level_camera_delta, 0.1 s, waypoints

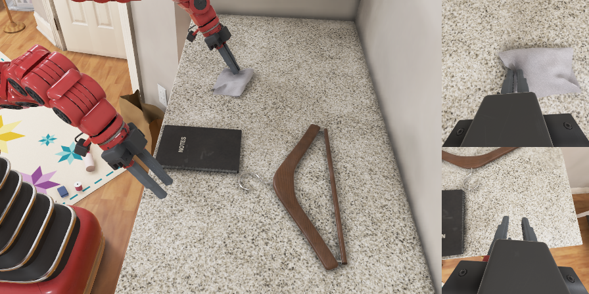R -106 631 524, 57 81 -14, -25 0 -97, 24. L 56 741 1100, 52 83 -22, -32 -5 -95, 6. Camera 757, 1 70 71, 100 -1 0

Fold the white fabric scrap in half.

R501500500 L498500496500499500499
